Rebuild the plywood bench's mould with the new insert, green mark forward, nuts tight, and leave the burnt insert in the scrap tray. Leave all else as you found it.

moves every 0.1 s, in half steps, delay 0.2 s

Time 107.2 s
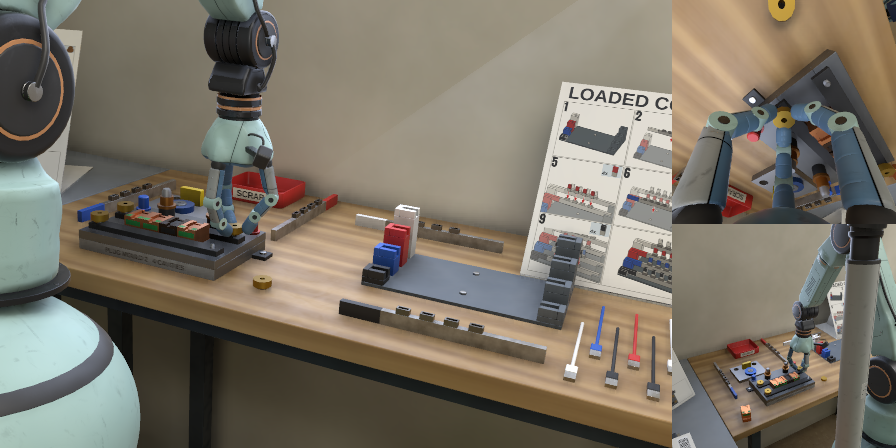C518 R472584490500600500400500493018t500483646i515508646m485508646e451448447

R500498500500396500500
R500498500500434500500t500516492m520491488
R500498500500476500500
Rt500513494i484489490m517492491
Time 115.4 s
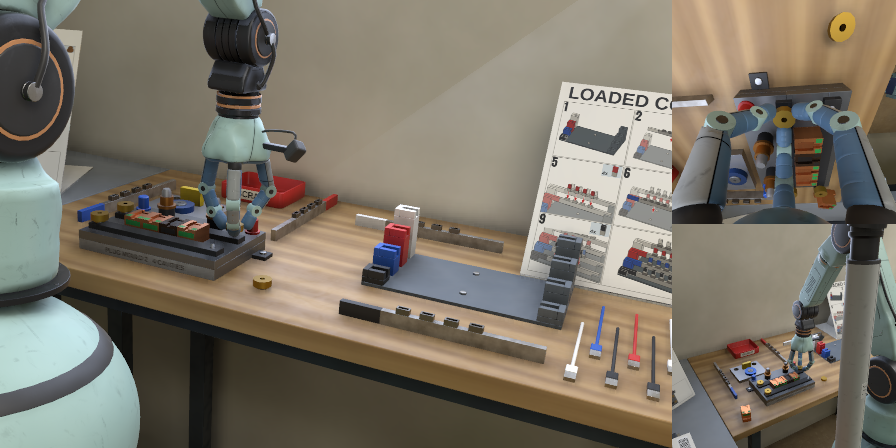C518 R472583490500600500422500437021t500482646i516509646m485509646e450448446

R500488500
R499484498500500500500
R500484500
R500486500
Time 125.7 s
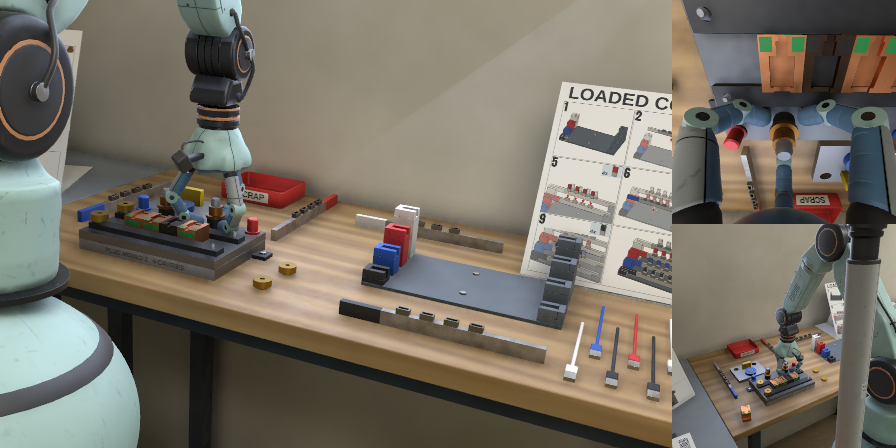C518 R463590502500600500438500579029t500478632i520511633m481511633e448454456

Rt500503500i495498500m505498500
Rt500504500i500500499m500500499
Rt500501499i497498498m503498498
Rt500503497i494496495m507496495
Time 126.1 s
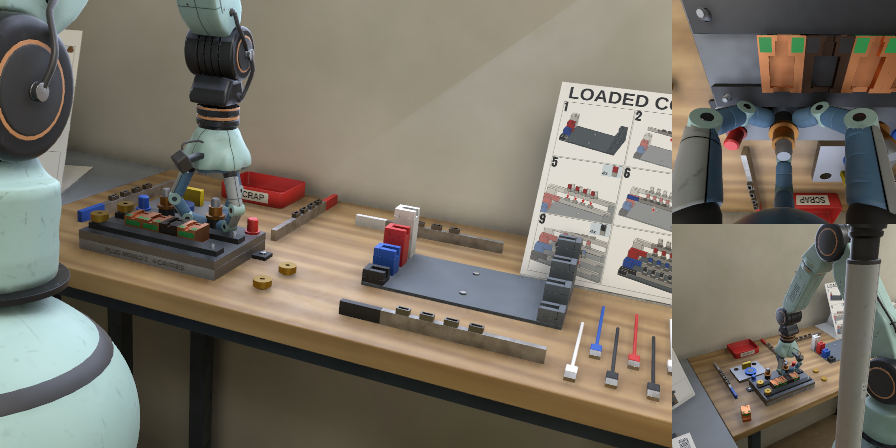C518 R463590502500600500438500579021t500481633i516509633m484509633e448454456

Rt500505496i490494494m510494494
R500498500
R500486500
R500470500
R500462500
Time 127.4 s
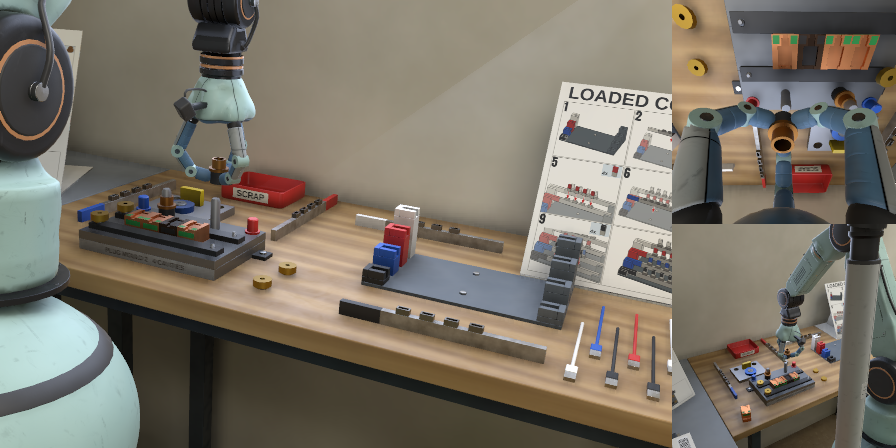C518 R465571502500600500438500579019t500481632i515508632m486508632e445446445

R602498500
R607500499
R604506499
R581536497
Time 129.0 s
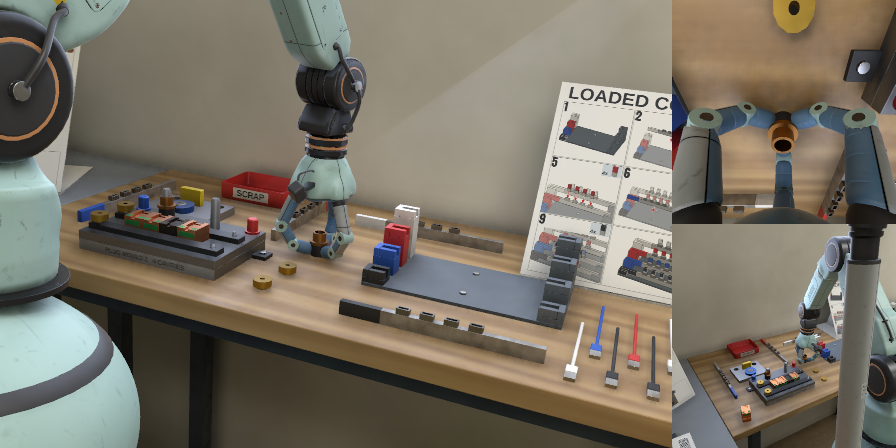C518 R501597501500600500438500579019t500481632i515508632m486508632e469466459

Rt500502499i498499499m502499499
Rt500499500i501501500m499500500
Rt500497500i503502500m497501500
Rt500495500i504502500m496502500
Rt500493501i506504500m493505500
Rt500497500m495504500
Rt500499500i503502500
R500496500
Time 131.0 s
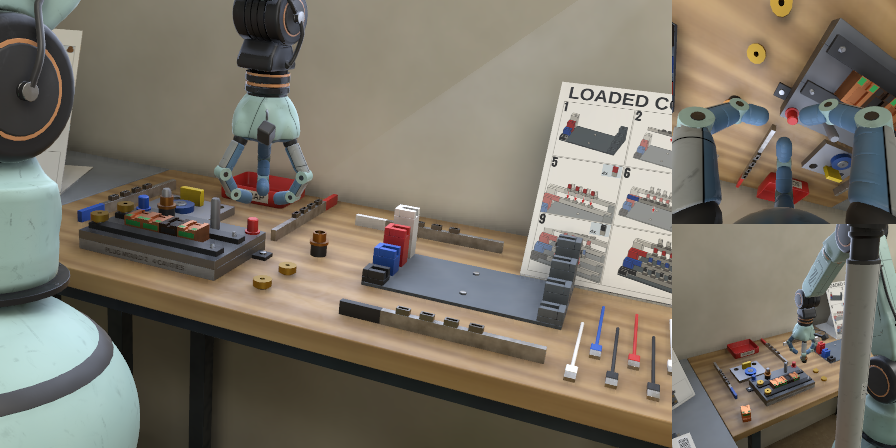C518 R478576493500600500407500538036t500474632i522513632m478513632e451447444

R497526499
hold
hold
hold
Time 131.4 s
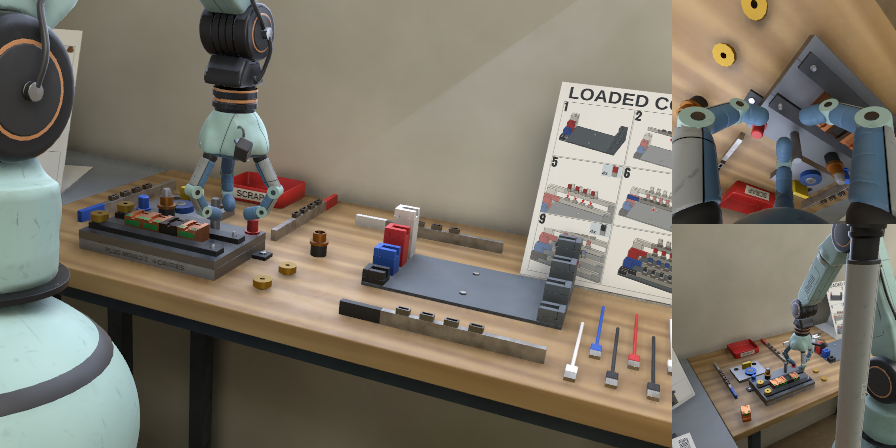C518 R471582491500600500403500525036t500474632i522513632m478513632e449447446

R500512500502500499500
R499524498
R499528498
R500528500
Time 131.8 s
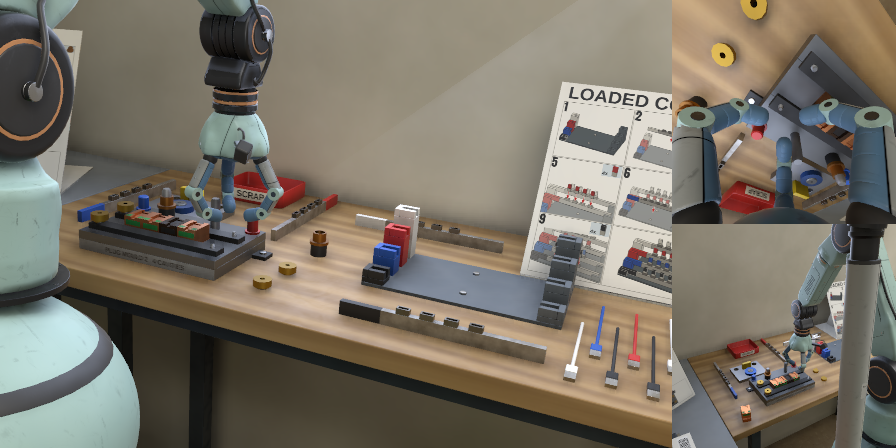C518 R471583490500600500403500526036t500474632i522513632m478513632e450448446

R500524500
R500520500
R500512500
hold
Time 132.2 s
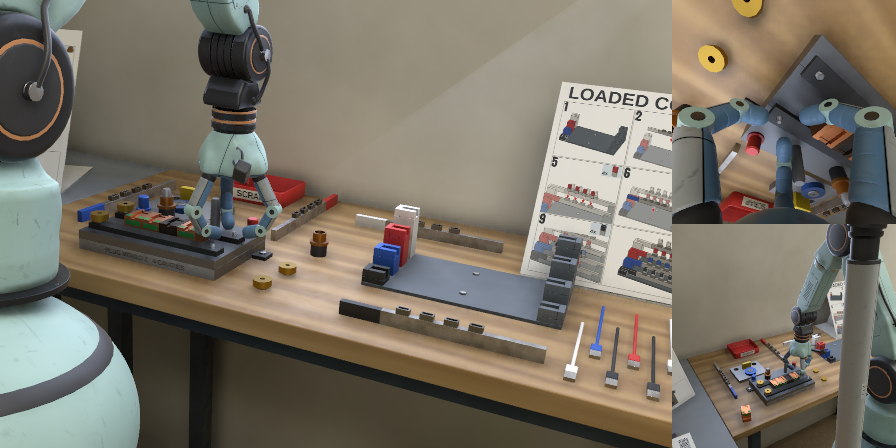C518 R470589490500600500403500526036t500474632i522513632m478513632e451451450

hold
Rt500506500i496498500m504497500
hold
Rt500501500i496498500m504498500
Rt500499500i496498500m504498500
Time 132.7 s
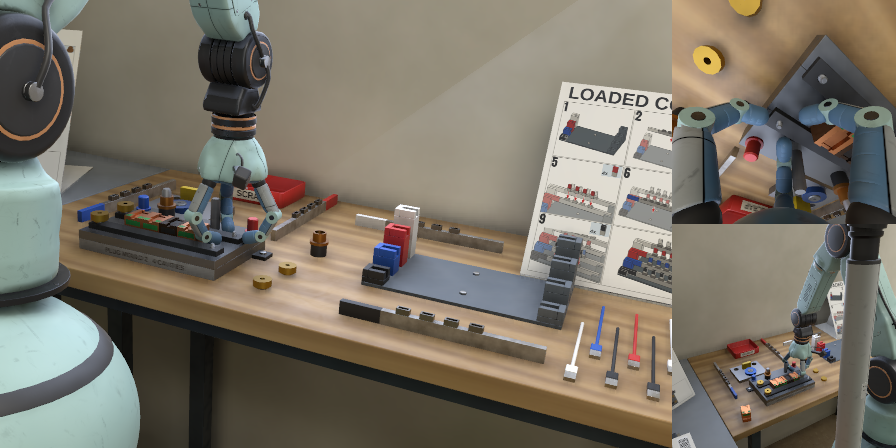C518 R470590490500600500403500526034t500475632i522512632m479512632e452452451

Ri496498500m504498500
Ri496498500m500501500
Ri499500500m501500500
Rt500504498i497498497m505498497
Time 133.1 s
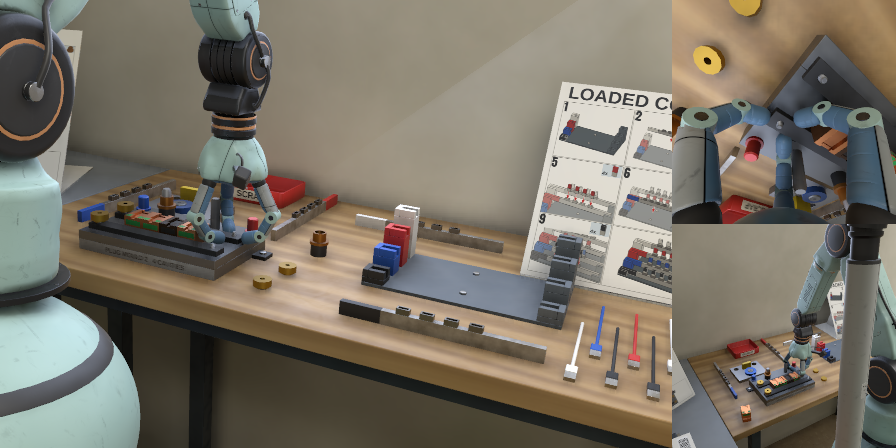C518 R470590490500600500403500526027t500476633i517510633m483510633e452452451

Rt500506497i494497496m508496496
Rt500506497i494496496m508496495
hold
R500496500i493497496
R500490500
R500484500t500505497i492497495m509497495
R497482499t500506497i491496494m510497494
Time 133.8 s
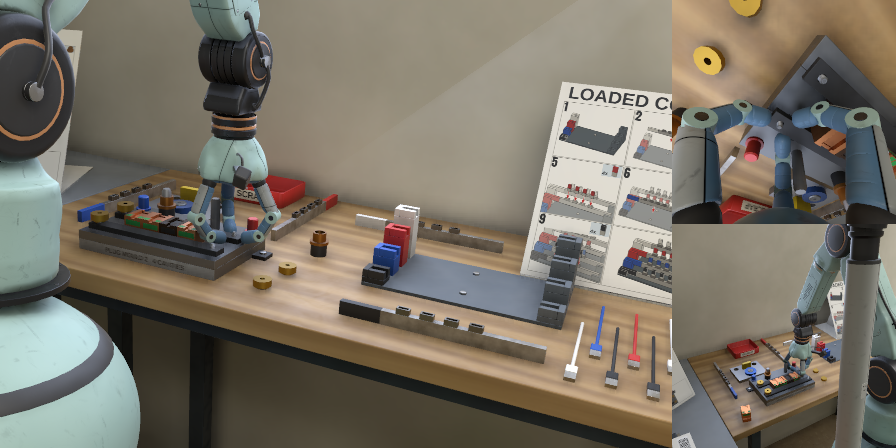C518 R471590490500600500403500526024t500477632i516509632m483508632e452452451

R498482501i490495494m511497494
R498484501t500506497
Rm511498494
hold
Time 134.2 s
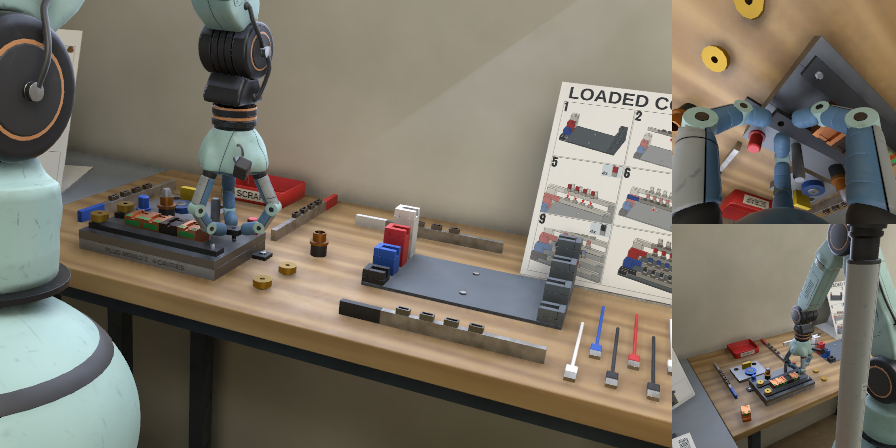C518 R471587490500600500403500526023t500478632i516508632m483507632e451450448

Ri489496493
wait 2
R499498503501498502500m512499493
R500498507
R501500512500498500500
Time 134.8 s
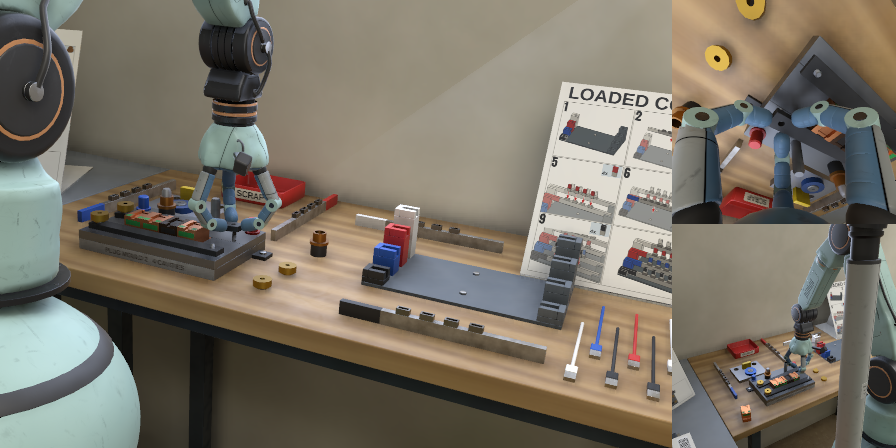C518 R471586490500600500403500526023t500478632i516508632m483507632e450449448

R503500515500496500500
R503498518500496500500
R501500516500496500500
R501504512
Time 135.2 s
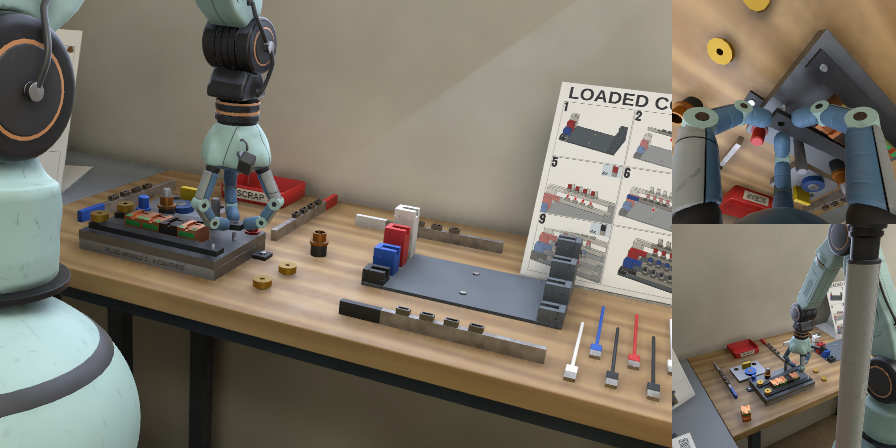C518 R471586492500600501403500524023t500478632i517508632m483507632e451450449

R499506506
R498512501
R498518501
R498518501t500505498i487498492m512500494
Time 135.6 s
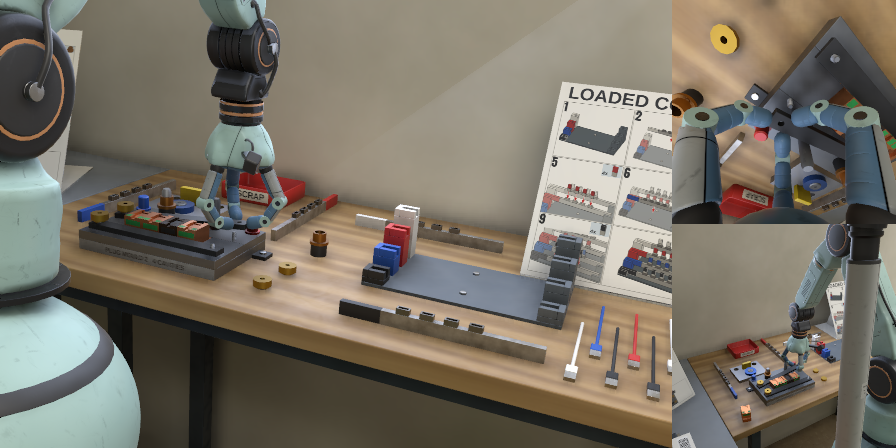C518 R472586494500600500402500522023t500478632i517507632m484507632e451451450

R498514501
hold
hold
Rt500503499i491498495m508498496
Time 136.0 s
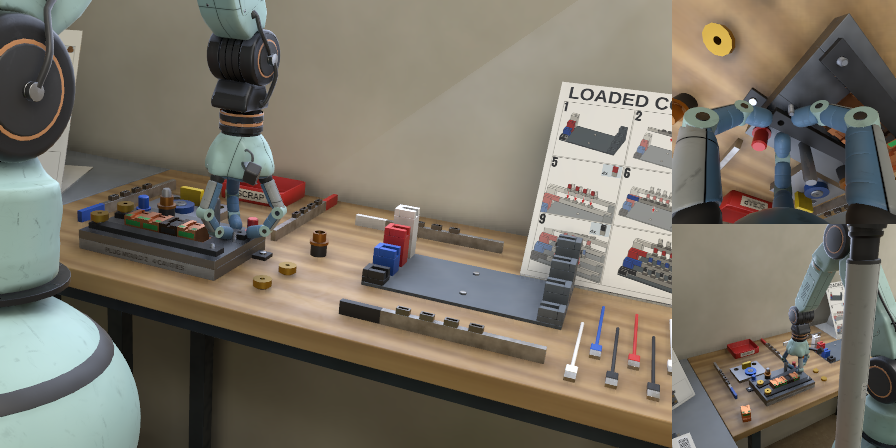C518 R472590494500600500402500522023t500478632i517508632m484508632e453453452

Rt500501500i497499499m503500499
Rt500499500i501501500m499501500
Rt500497500i503502500m497502500
Rt500495500i505503500m495503500
Ri504502500m496502500
Ri503502500m497502500
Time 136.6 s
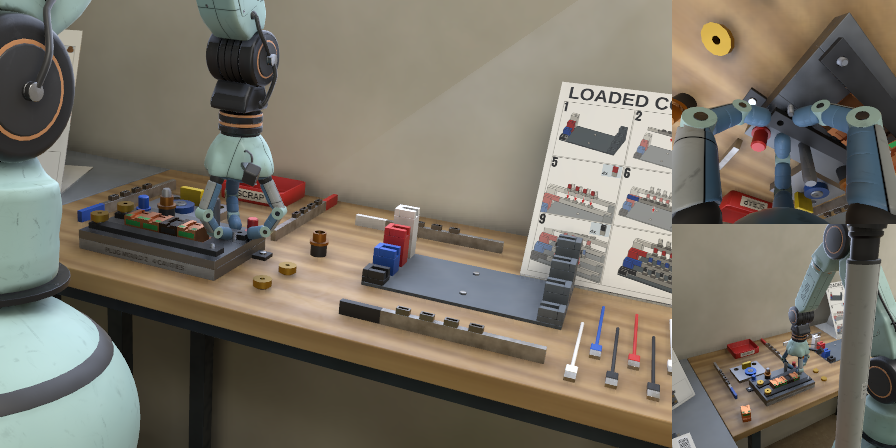C518 R472590494500600500402500522027t500476632i519508632m482508632e452453452

Rt500501500i501502500m498502500
R500498500m499502500
R500486500i500502500
R498470497500502500500
R492460478500514500500
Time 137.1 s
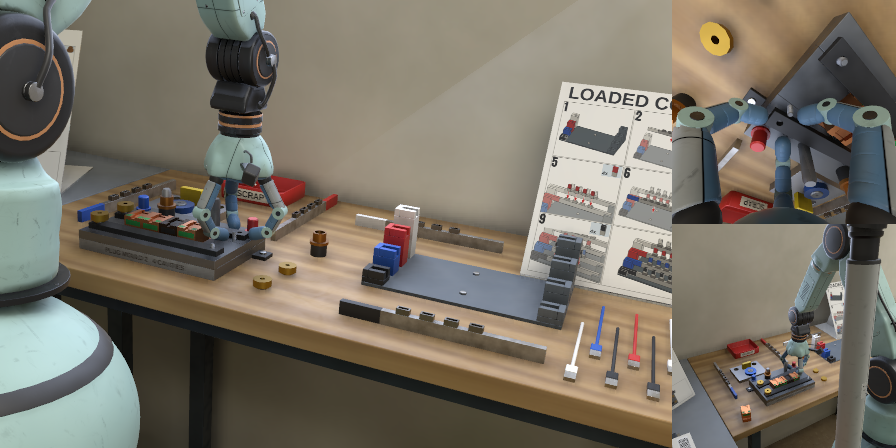C518 R472590494500600500402500522034t500474632i522511632m478511632e452453453

R484460455500526500500m500501500
R477476438500530500500
R473492429500528500500
R476500441498522501500
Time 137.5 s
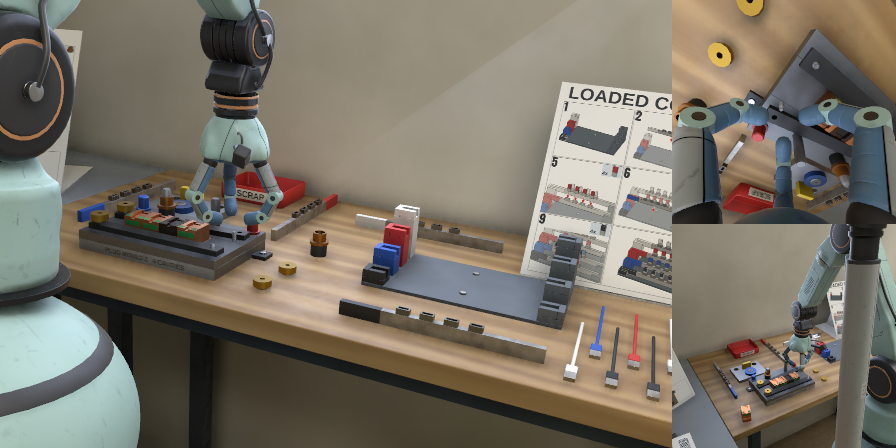C518 R470582490500600501405500532035t500474632i522513632m478512632e449447445

R484502460498514501500
R494502480
R498500494500502500500
hold
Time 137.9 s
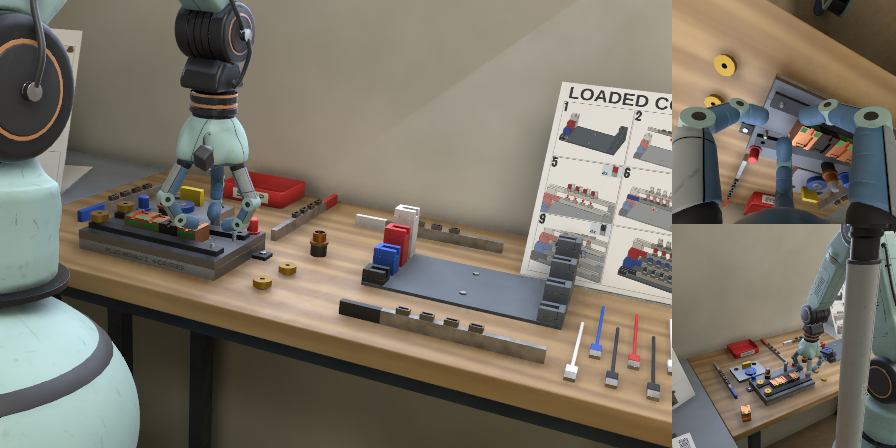C518 R465581477500600501412500547035t500474632i522513632m478513632e446443438

hold
R499512503498500501500
R498526504
R498532501497500499500
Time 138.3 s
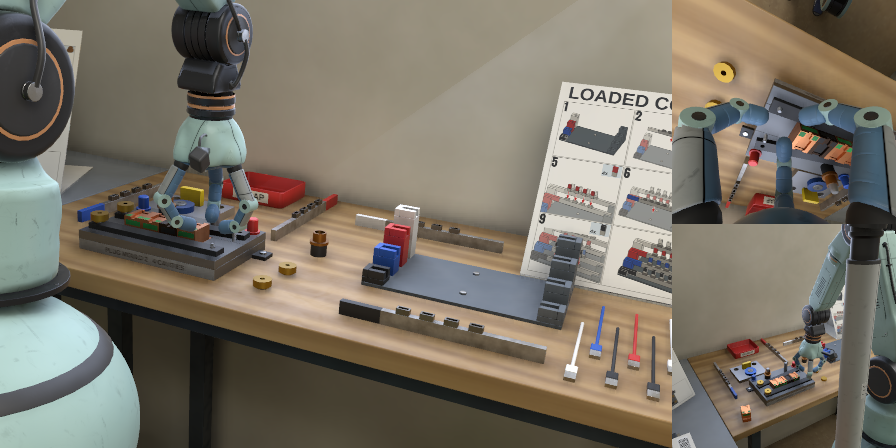C518 R465581476500600501412500548035t500474632i522513632m478513632e446443438

R500530500
R500524500
R500520500
R499512498
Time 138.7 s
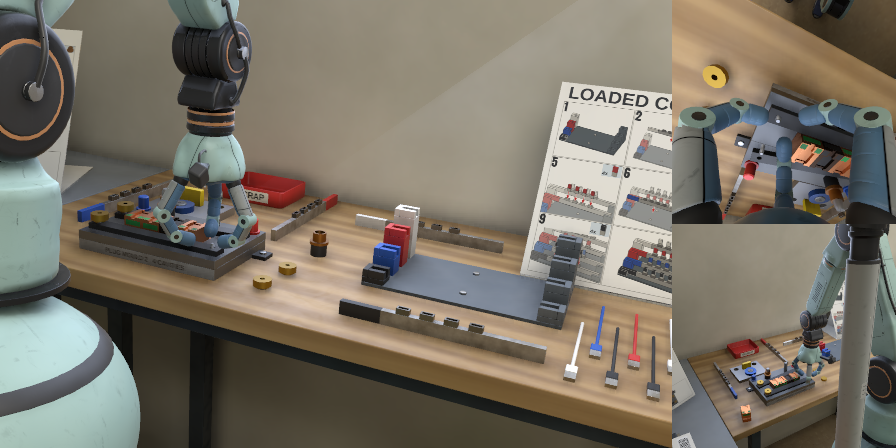C518 R465587477500600499412500548035t500474632i522513632m478513632e449446443

hold
hold
Rm500501501
R500500500500500500500t500505500i496498500m504499500
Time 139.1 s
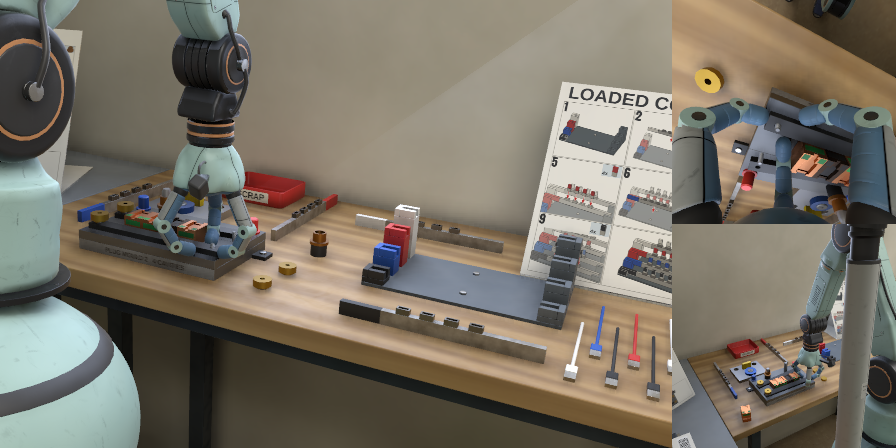C518 R465590477500600499412500548035t500474632i522513632m478512632e450447446

hold
Rt500499500i496498500m505498500
Ri496498500m504498500
Ri496498500m504497500
Ri496498500m499500500
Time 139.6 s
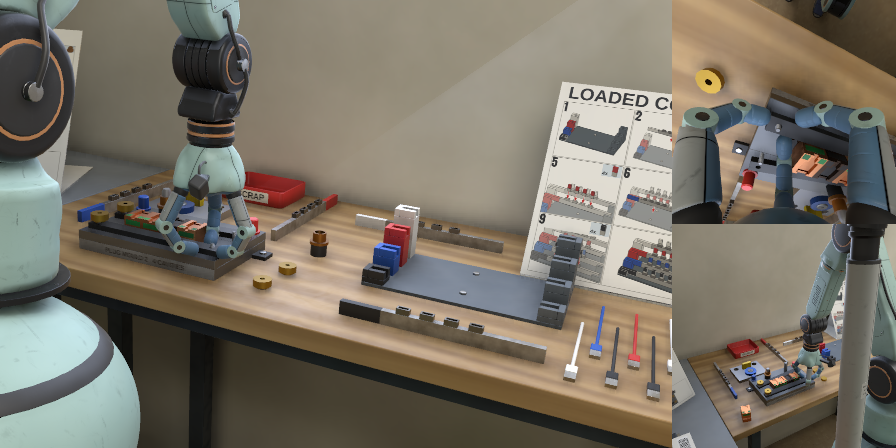C518 R465590476500600500412500548028t500475633i518511632m482511632e450447445

Rt500503499i499499499m502499499
Rt500506498i495497496m506497496
hold
R500496500i494497496m507496496
R500490500t500504498m508496496
R498486501t500505497i493498496m508496495
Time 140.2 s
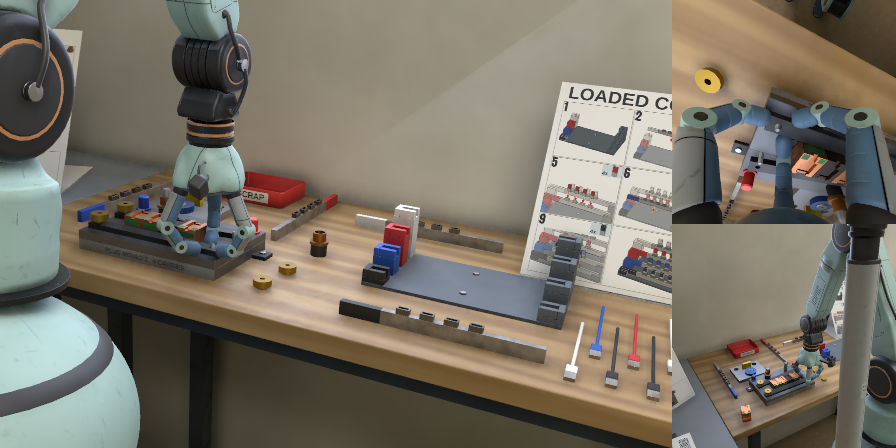C518 R465590477500600499412500548025t500477632i516508632m483510632e450447446

R498482501t500504498i493499497m508497496
R498482501t500505498i492499496m508497495
R498484501t500505497i491499495m509497494
Rt500506497i490498494m511496493
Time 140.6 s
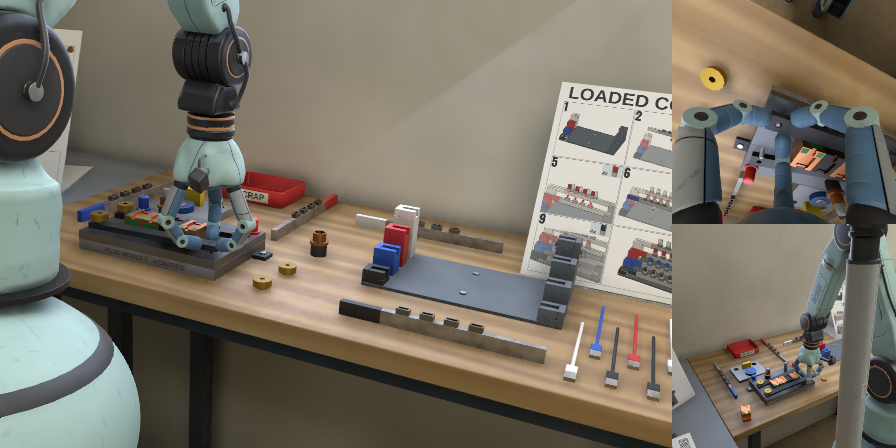C518 R465588477500600499412500548024t500477632i516507632m483508632e449446443

hold
Ri489499494
hold
hold
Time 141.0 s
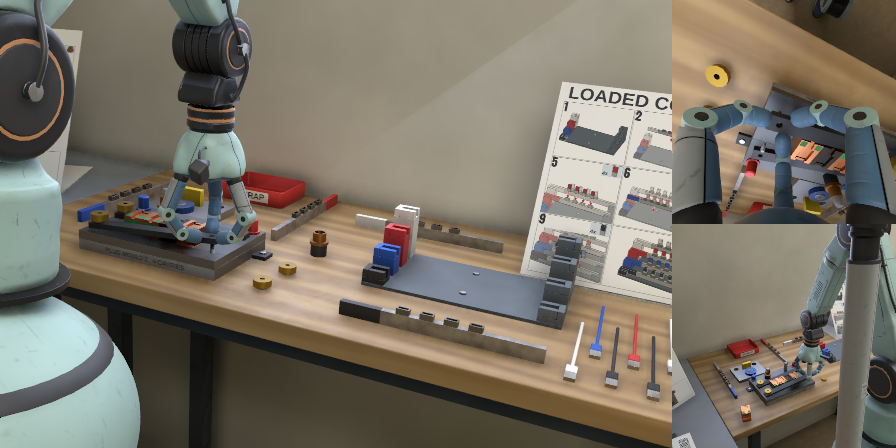C518 R465586477500600499412500548024t500478632i516507632m483508632e448445442

R497500499500502500500
R497500495
R492498488500504500500
R489498484500508500500
R487500482500508500500
R487500482500508500500
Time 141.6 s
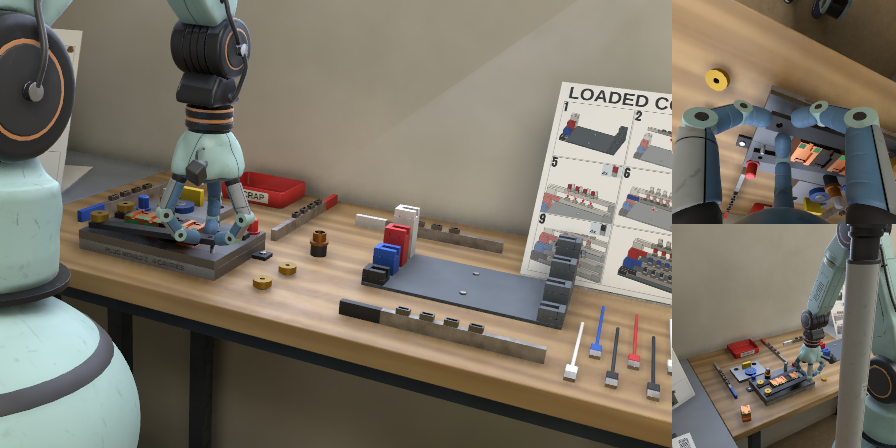C518 R464586475500600499413500550023t500478632i516507632m483508632e447444441

R487500482500508500500i489499494m512497493
R489500484500506500500
R493502490
R497506495
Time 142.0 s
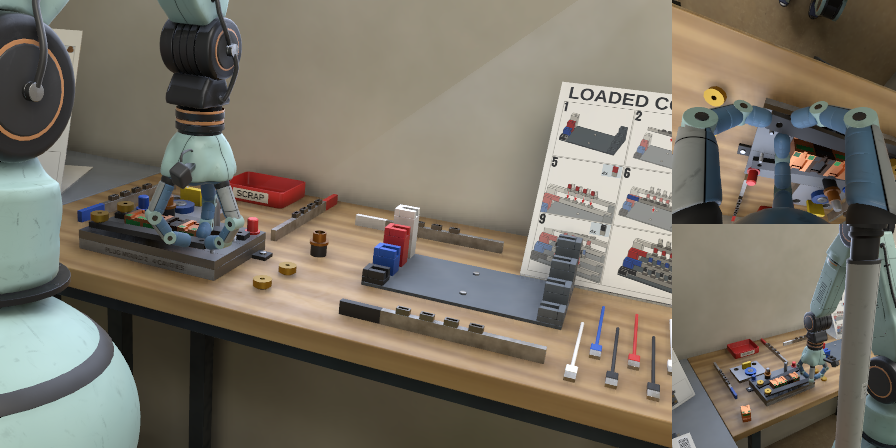C518 R462586471500600499417500555023t500478632i516508632m483508633e446443439

R497514499
R498518501t500504498m513498492
R499518503
R499514503
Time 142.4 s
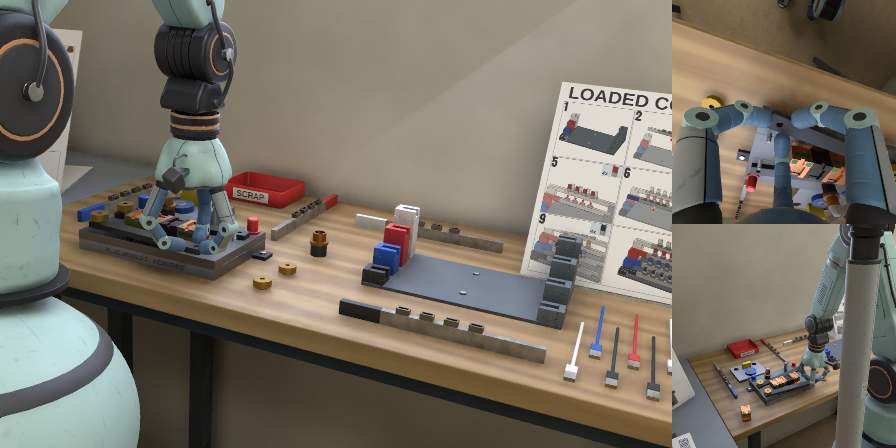C518 R461587469500600499417500556023t500478632i516508632m483508633e447444440

Ri489499494
Rm513499493
Rt500503498
hold
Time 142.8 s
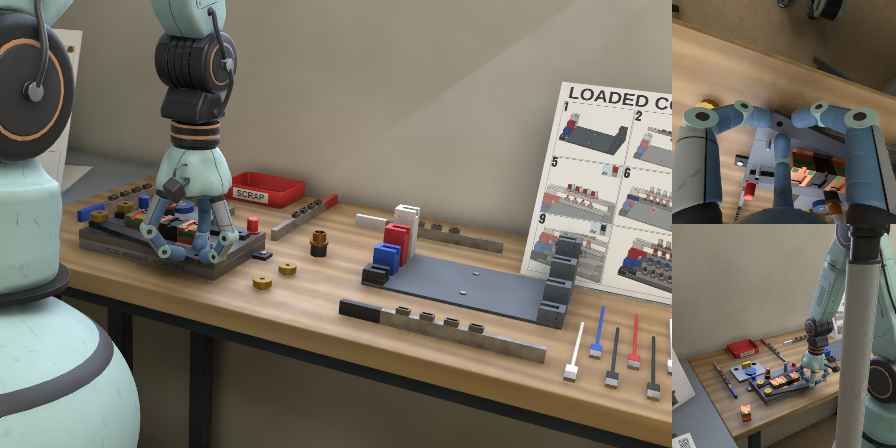C518 R461590469500600499417500556023t500478632i516508632m483508632e448445442

Rt500502499i492499496m509498496
Rt500501500i497500499m503500499
Rt500499500i501501500m499501500
Rt500497500i503502500m497502500
Rt500495500i504503500m496503500
hold
Ri503502500m497502500
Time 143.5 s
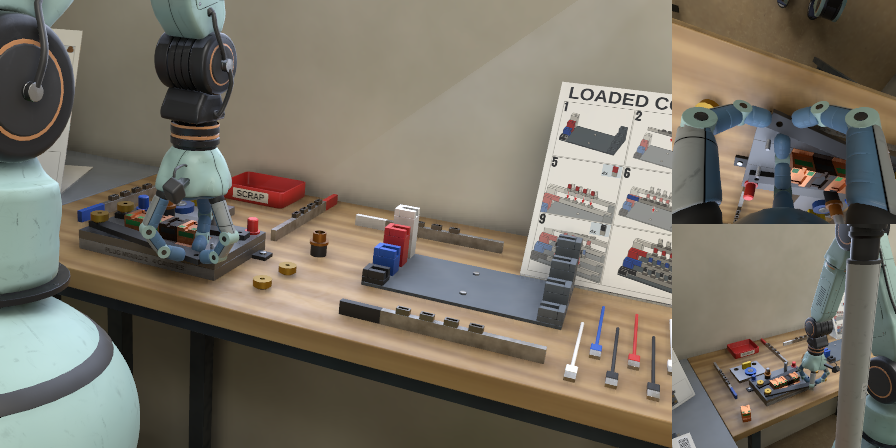C518 R461590470500600499417500556026t500477631i517509632m482508632e448445443

Rt500501500i503502500
Rt500501501m499502501
hold
R500498500
R500490500
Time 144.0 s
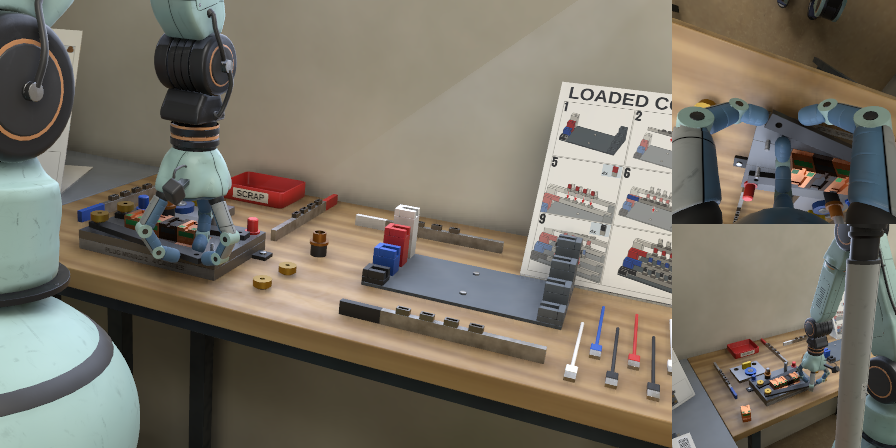C518 R461590470500600499417500556035t500474632i522512632m478512632e448446443

R499478498
R499464498
R500456500
R500462500
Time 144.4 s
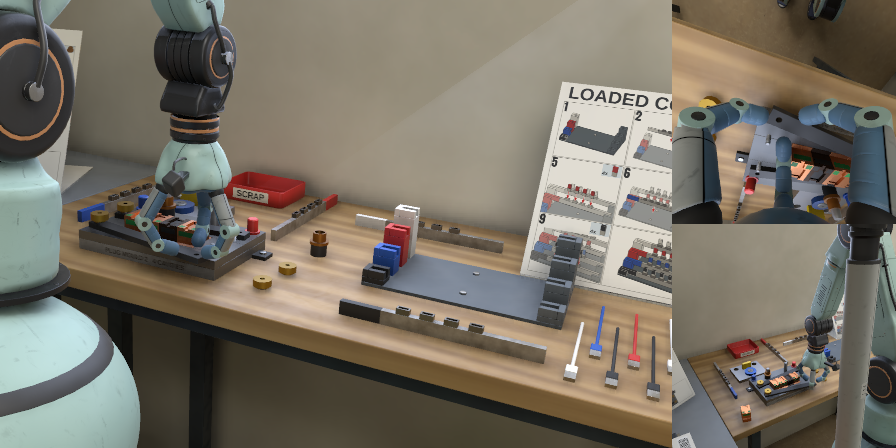C518 R461587469500600499417500556035t500474632i522512632m478512633e447444441

R500470500
hold
R501496502
hold
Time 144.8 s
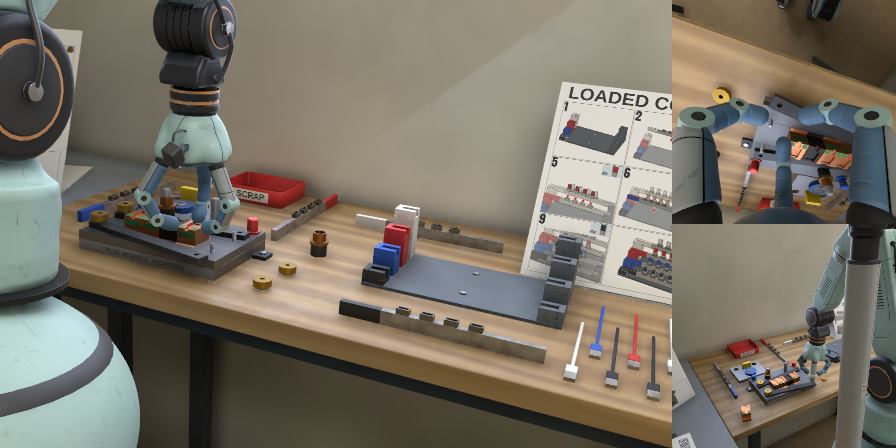C518 R461579470500600500417500556035t500474632i522512632m478512633e443440433

R500500500
R500498500500502500500t500494500i505503500m495503500
R500488500500510500500t500491506i515509513m485509513
R499478503500522500500t500481513i516510513m483511513
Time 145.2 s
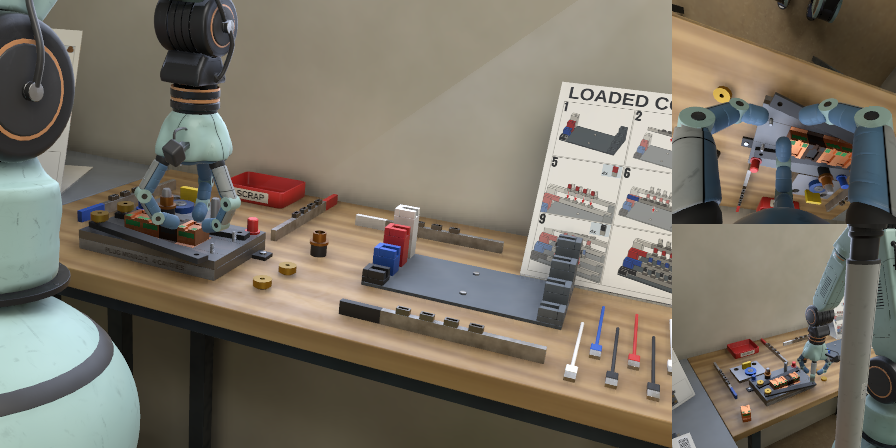C518 R461579470500600499417500556036t500474632i523512632m478512633e443440432

R494480519500544500500t500482513i514509511m485509510
R489486537500562500500t500488507
R484494550501574502500i503502501
R483498556501578502500
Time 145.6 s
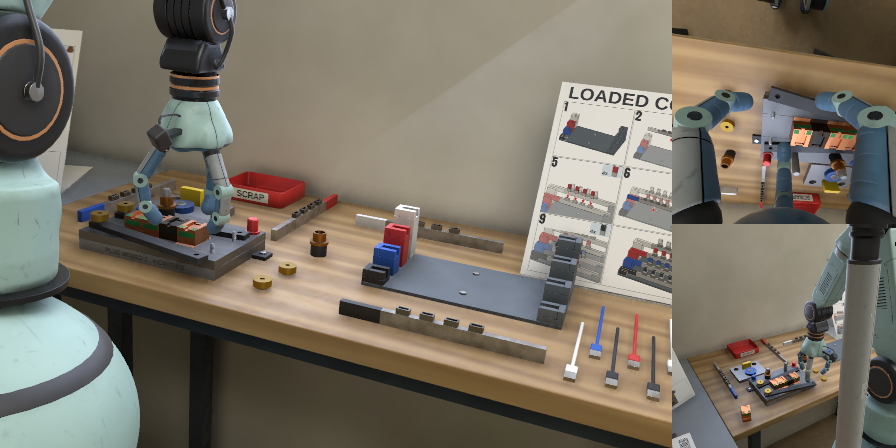C518 R460575472500600499433501575078t500453646i541523646m459524646e442439430

R482500559500578500500
R481500557500578500500
R481500557501576502500
R485500552501570502500
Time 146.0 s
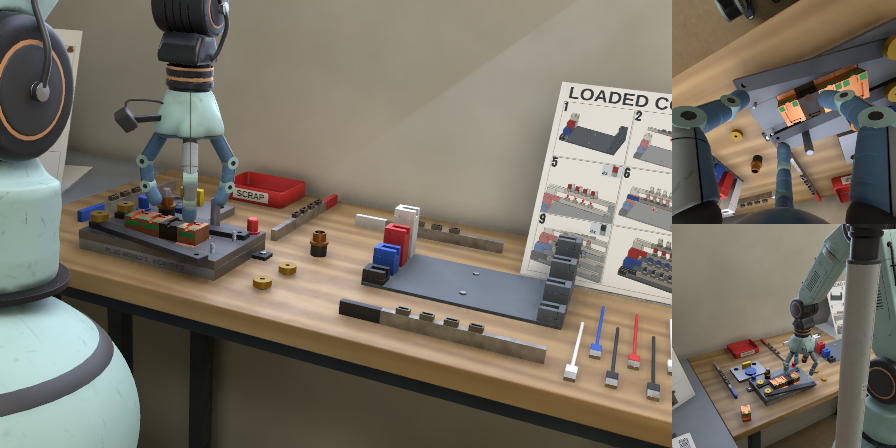C518 R456575485500600499486501599082t500451647i542524646m458524647e441441435

R487500541501556502500
R491500526500536500500
R496500512500520500500
hold
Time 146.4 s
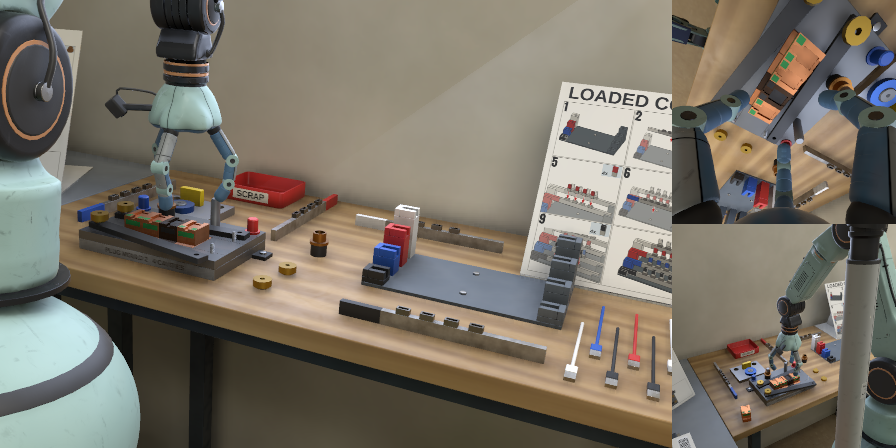C518 R453575494500600499532501595082t500451647i542524646m458524647e441443442

R501500502
hold
Rt500498500i491494500m508495500
Ri486492503m515491502
Ri489494504m512493504
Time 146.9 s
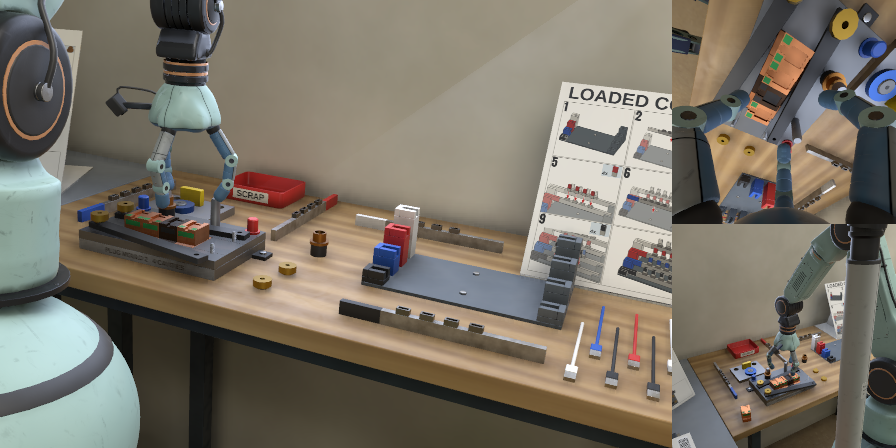C518 R453575496500600499537501593082t500451647i542524646m458524647e441444443

Ri488493503m512493503
Ri485491500m515492500
Ri483490497m518490497
Ri484491496m516491496
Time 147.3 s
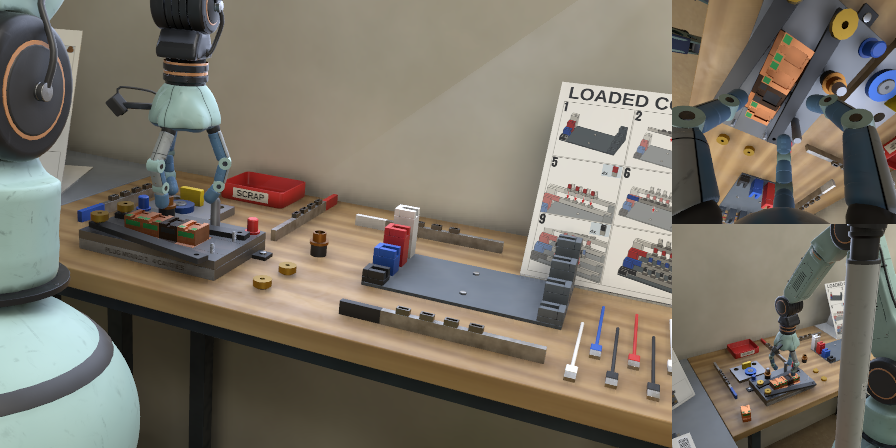C518 R453575496500600499537501593063t500450647i529517650m471517650e441444443

hold
Rm505497499
hold
hold
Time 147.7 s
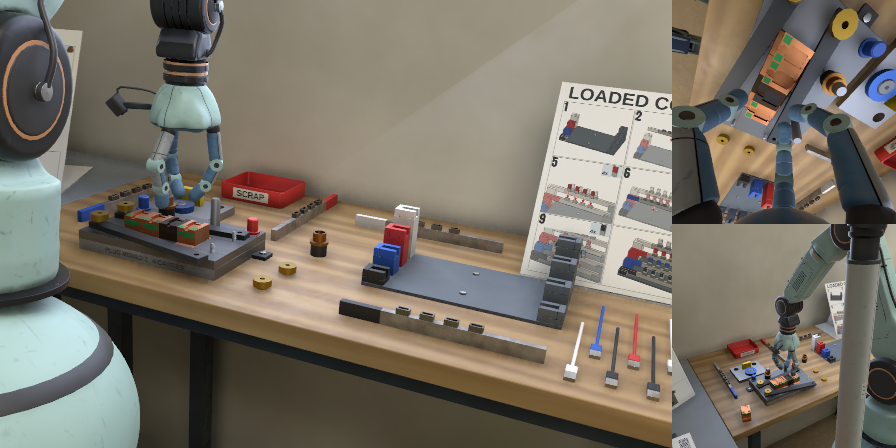C518 R453575496500600499537501593034t500450647i511506647m489506647e441444443

R500516500502500499500
R502534499
R501542497
R501540497
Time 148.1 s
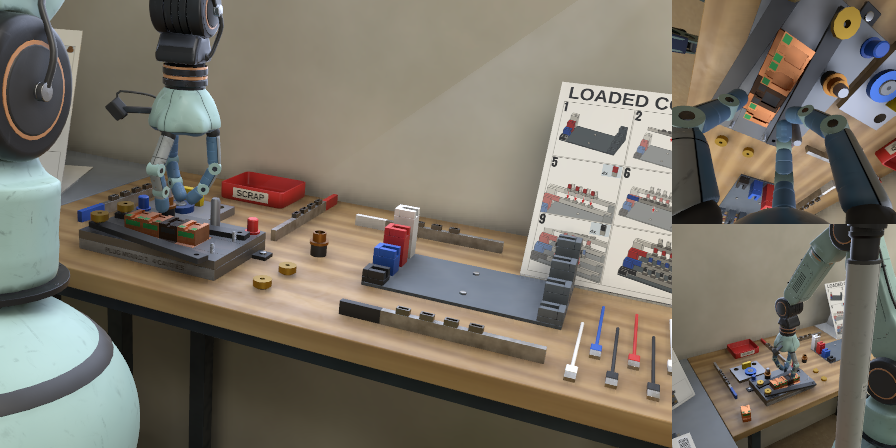C518 R453577496500600500537500593032t500449647i509505646m491505647e441444443

R499530496
R498520494
hold
R498504497i500499501m500499499
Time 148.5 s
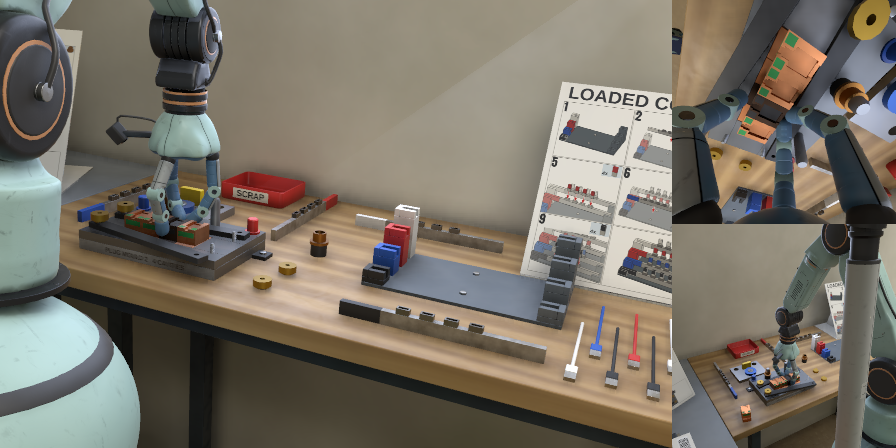C518 R453585495500600500537500593032t500449647i509506646m491505647e442448449

Ri501498502m500498499
Ri502497502m501497499
Rt500510500i504497502m501496499
Rt500518500i505497502m502495499
Ri507497502m502494499
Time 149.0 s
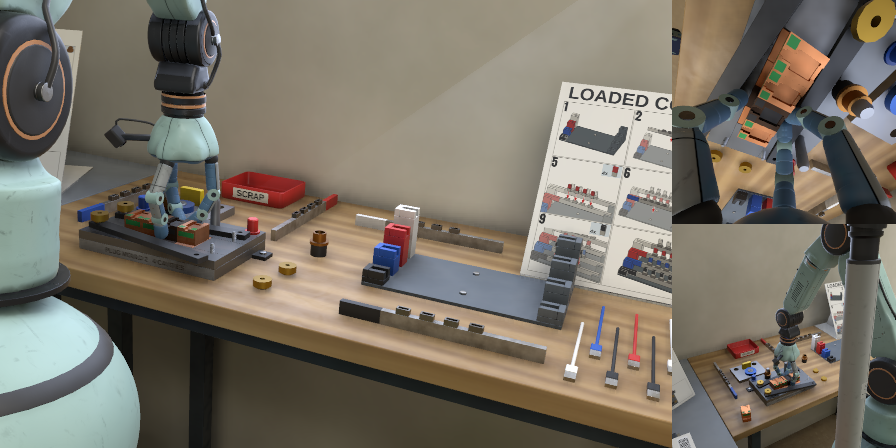C518 R453585495500600500537499593030t500450647i507505647m491506647e443448449

Rt500517499i507497501
Rt500523497i508496500m502493498
Rt500522496i508494498m502492496
Ri507492498m502490496
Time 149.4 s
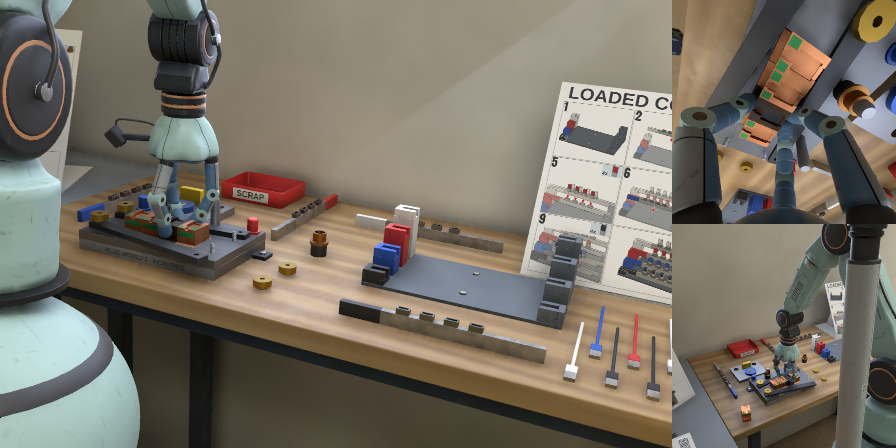C518 R453585494500600500537500593025t500460648i509507648m492507648e443448449

Ri504489497m501487494
hold
hold
R501490502
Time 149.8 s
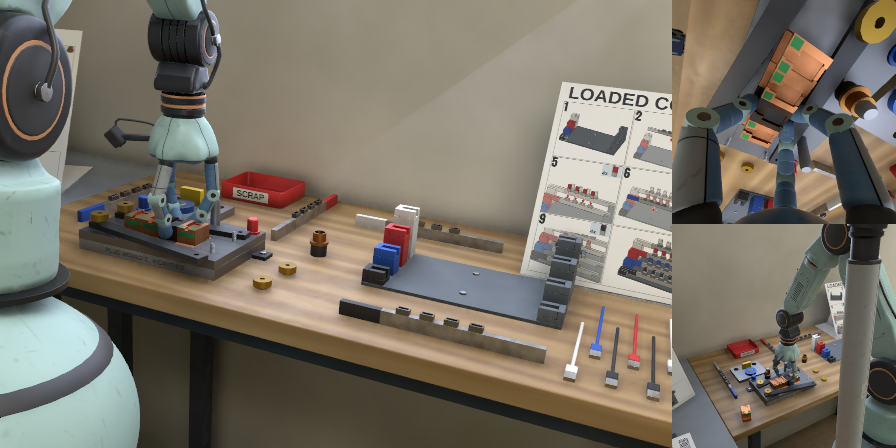C518 R453585494500600499537501593027t500462649i512508646m492508646e443448449

R500478500
R498468501
R498466501
R500478500
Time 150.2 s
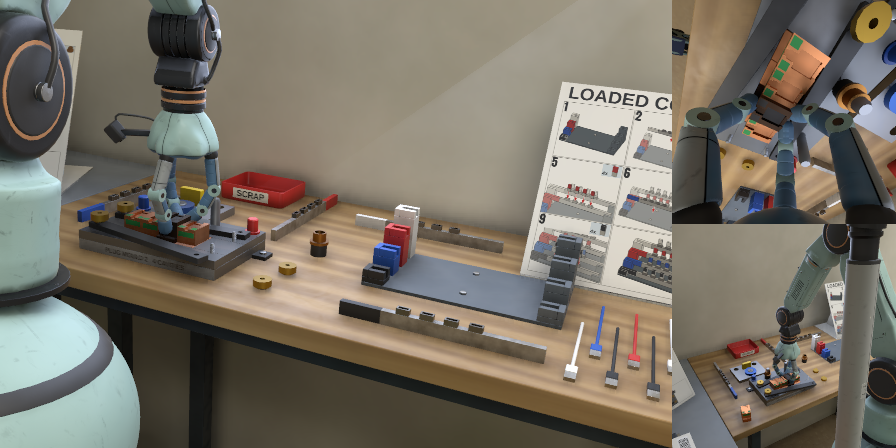C518 R453583494500600500537500593027t500461649i512507646m491508646e442447448

R500492500
hold
hold
R500482500
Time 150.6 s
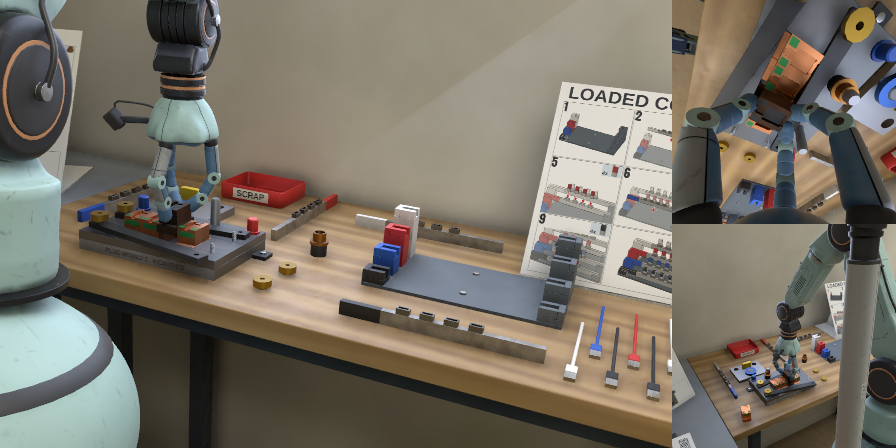C518 R453579494500600500537500593027t500461649i513507646m492507646e441445445

R501466502
R502450510500494500500
R505440525500484500500
R511456558500468500500
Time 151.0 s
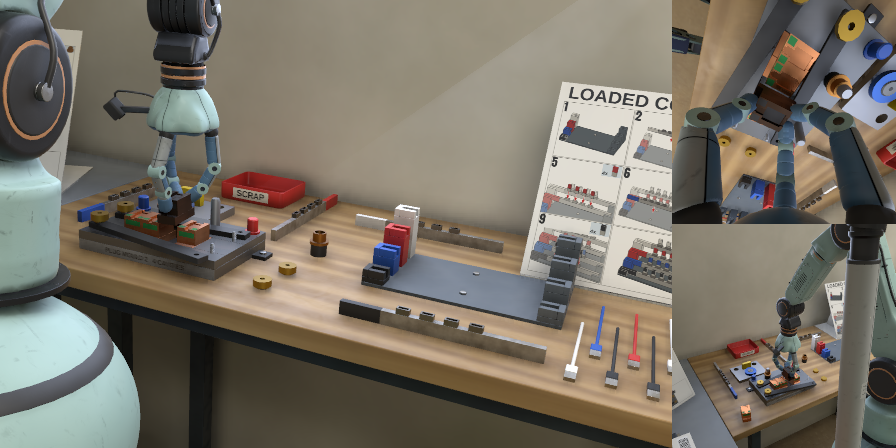C518 R453574494500600500537500593028t500461649i513507646m492507645e441444442

R517484588500454500500
R522498602500448500500
R523500603500446500500
R521498600500446500500
